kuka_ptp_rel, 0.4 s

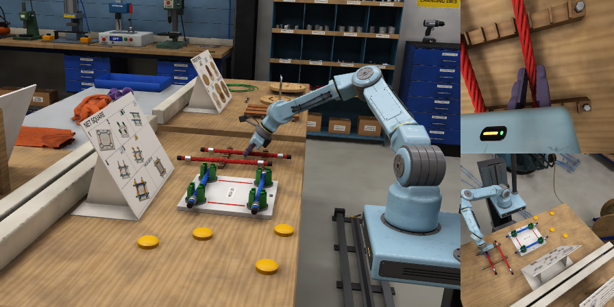R joints 76 64 59 90 130 -31 6, 590 -394 26, 58 0 -81, -1 -100 0, 15. Torso joints 522. Camera 388 1427 616, 14 -94 -31, -99 -16 4

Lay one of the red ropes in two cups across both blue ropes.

PTP_REL {A1 0.33, A2 -1.36, A3 1.00, A4 0.36, A5 1.39, A6 -1.22, A7 0.25}
GRIP(8.3)
